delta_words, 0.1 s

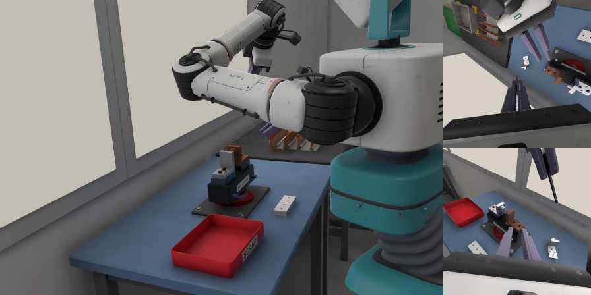R 121 306 1219, -80 57 -16, -19 0 98, 24. L 75 165 1239, -19 78 60, 3 62 -79, 4. Base. Camera 1355, -2 27 96, 100 6 0

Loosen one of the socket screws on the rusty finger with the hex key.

R right 0 tipaway 0 L down 17 away 4 tipnear 7 cw 15 tipleft 17 close 4 B500500500
